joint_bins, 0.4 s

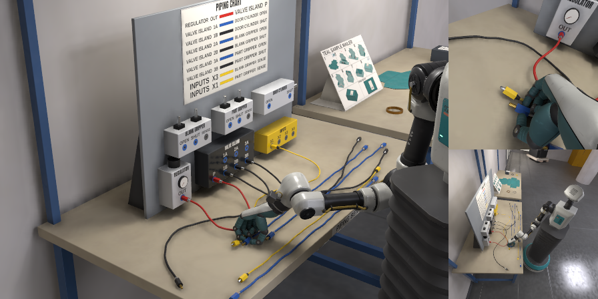R joints -2 9 97 -11 -56 63, 463 -314 -3, 28 24 -93, 66 -76 1, 5, tips 17 32 107, 18 60 108, 7 44 74, -10 40 66, -21 39 60. Torso joints 414. Base. Camera 909 1140 963, -23 -89 -40, -97 25 -1

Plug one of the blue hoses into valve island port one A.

128 128 128 128 128 128 0 130 148 115 132 110 115 128 128 126 128 128 126 128 128 126 128 128 128 128
